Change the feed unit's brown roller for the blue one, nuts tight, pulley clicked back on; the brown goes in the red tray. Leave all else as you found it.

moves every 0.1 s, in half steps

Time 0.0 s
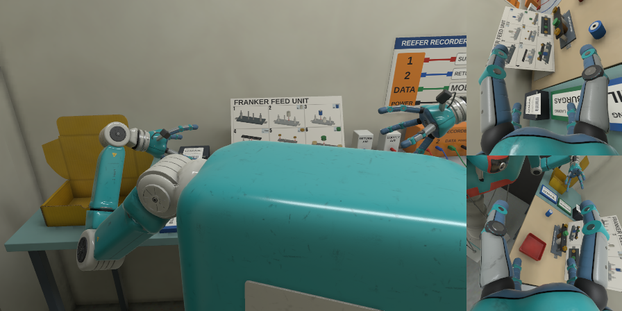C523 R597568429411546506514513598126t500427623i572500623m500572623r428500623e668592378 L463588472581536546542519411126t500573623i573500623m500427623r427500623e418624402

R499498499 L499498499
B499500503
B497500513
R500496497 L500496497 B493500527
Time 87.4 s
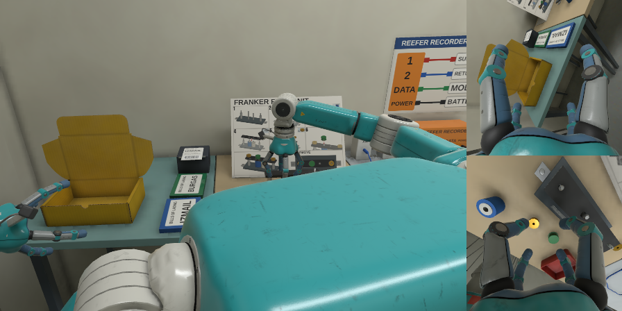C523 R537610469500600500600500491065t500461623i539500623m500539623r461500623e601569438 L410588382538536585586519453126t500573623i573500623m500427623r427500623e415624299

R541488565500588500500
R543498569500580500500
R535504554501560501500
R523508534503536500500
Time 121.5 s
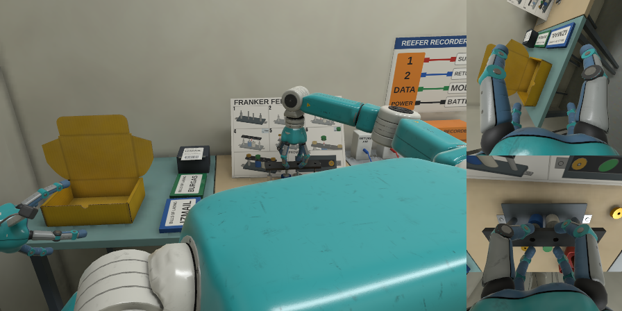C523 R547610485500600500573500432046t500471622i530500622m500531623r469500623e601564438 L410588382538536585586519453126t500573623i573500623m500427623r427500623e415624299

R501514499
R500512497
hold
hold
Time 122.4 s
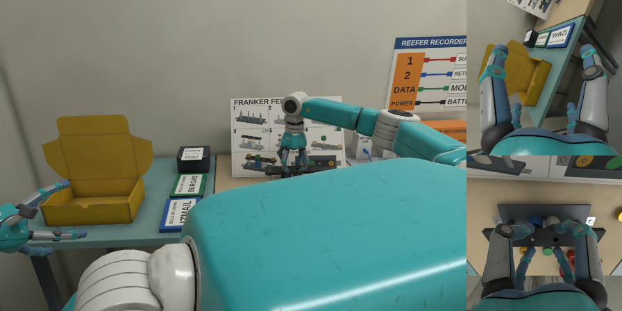C523 R547614485500600500573500432046t500471622i530500622m500531623r469500623e601566438 L410588382538536585586519453126t500573623i573500623m500427623r427500623e415624299

R500518500
R501516501
R503510500
hold
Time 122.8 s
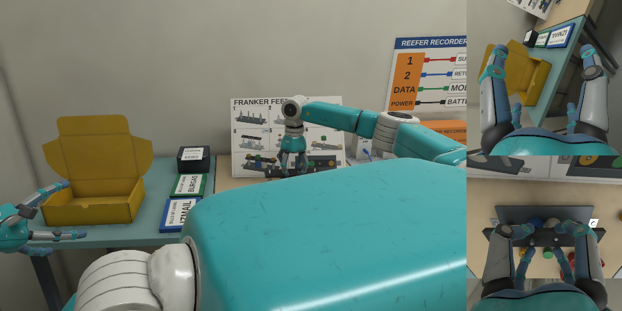C523 R547617485500600500573500432046t500471622i530500622m500531623r469500623e602567438 L410588382538536585586519453126t500573623i573500623m500427623r427500623e415624299

hold
R501500501t500506498i490500497m500490497r510500497
R501498501t500499500i498500499m500497499r503500499
Rt500492501i507500501m500506500r494500500
Rt500490501i510500501m500509500r491500500
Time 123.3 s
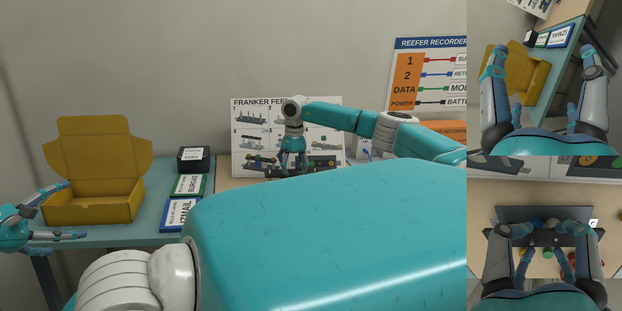C523 R547617485500600500573500432052t500467623i532500623m500533623r467500623e601567438 L410588382538536585586519453126t500573623i573500623m500427623r427500623e415624299

Rt500490500i510500500m500510500r490500500
R500496497t500495500i506500500m500507500
R500492497i502500500m500503500r497500500
R501476499
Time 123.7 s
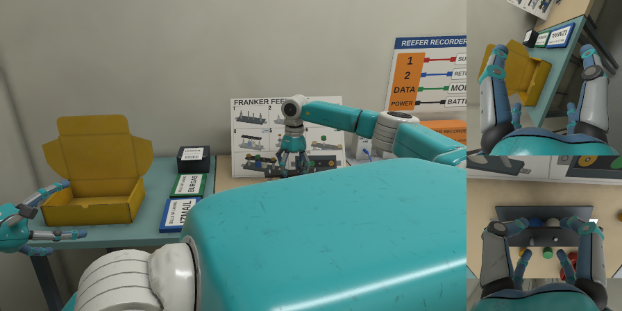C523 R547616485500600500573500432067t500460623i540500623m500540623r460500623e601567438 L410588382538536585586519453126t500573623i573500623m500427623r427500623e415624299

R500460497t500504500i496500500m500496500r504500500
R495456490500492500500t500512500i488500500m500488500r512500500
R491464483500480500500t500512500i488500500
R488476475500458500500t500511500i489500500m500488500r512500500
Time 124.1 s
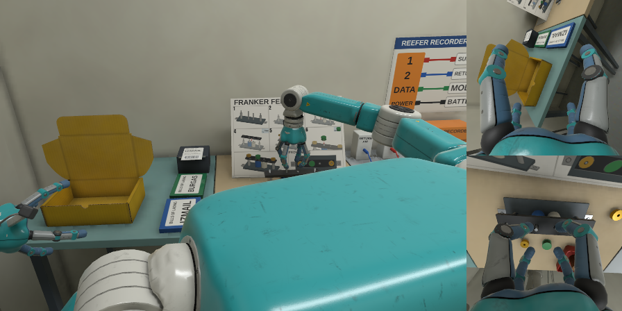C523 R546608483500600500580500440047t500470623i530500623m500531623r469500623e601563438 L410588382538536585586519453126t500573623i573500623m500427623r427500623e415624299

R483486471500434500500t500503499i495500499m500495499r505500499
R482492467500416500500t500502500i497500500m500498500r502500500
R482494467500406500500t500502499i497500499m500498499r502500499
R482496467500404500500t500506499i492500498m500493498r507500498
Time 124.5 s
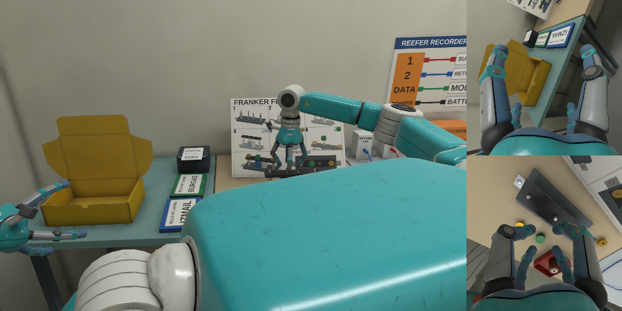C523 R542607476500600500600500500039t500474622i526500623m500527622r473500622e602562438 L410588382538536585586519453126t500573623i573500623m500427623r427500623e415624299

R482498467500404500500t500501500i499500500m500499500r501500500
R482500467499402499500t500503499i495500498m500495499r505500499
R480502468499402499500t500499501i500500501m500501501r499500501
R480506468500402500500t500503499i495500499m500495499r505500499
